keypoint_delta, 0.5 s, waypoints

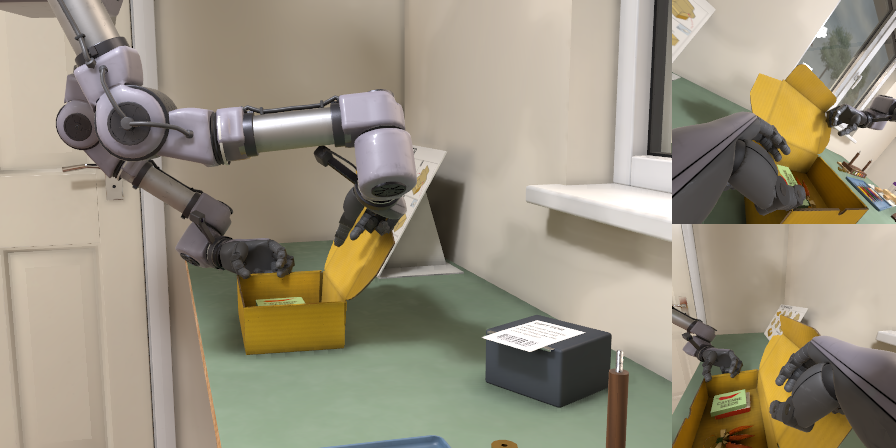R 12 203 1165, -42 79 45, 43 -26 86, 20, tips 15 29 124, 22 65 126, 5 64 125, -11 40 66, -27 38 59. L -133 300 1349, 22 24 -94, -97 17 -18, 44, tips 19 -17 124, 23 -76 125, 5 -76 125, -11 -40 66, -27 -37 60. Base. Camera 1180, 0 16 99, 100 1 0

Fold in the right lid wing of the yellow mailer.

R472503488501501499501501499t500500500i500500500m500500500r500500500l500500500 L495511499493504499509501502t482508498i500500500m500499500r500501500l500500500 B500500500
